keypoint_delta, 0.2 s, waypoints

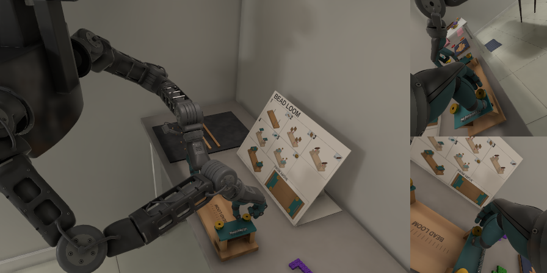R 127 770 722, 0 100 -1, 92 0 39, 36, tips 15 21 124, 24 72 125, 6 72 126, -10 41 66. L -26 769 875, -1 100 1, -38 -2 92, 36, tips 15 -21 125, 23 -72 126, 7 -72 125, -10 -41 66. Base. Camera 866, 0 56 83, 100 0 0

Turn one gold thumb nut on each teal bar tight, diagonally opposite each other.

R501500498515500487484500517t500500500i500501500m500500499r500500500 L500501500478499489523499509t500500500i500500500m500500500r500500500 B500500500
